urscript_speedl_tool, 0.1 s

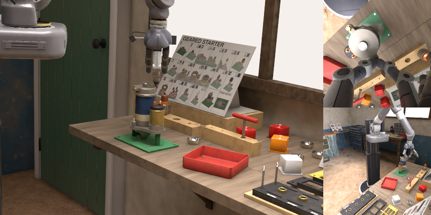R -2 347 1902, 0 100 1, 0 -1 100, 0, tips 0 -12 175, 30 114 165, 0 6 178, -30 114 165. Base. Camera 1382, 1 23 97, 100 -5 0

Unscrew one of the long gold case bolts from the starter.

speedl(in_tool([0.005, 0.002, 0.000, -0.03, 0.01, -2.08]), a=5)
rq_move(255)
set_thumb([0.000, 0.000, 0.000])
set_index([0.000, 0.000, 0.000])
set_middle([0.000, 0.000, 0.000])
set_ring([0.000, 0.000, 0.000])
set_base([0.000, 0.000, 0.00])
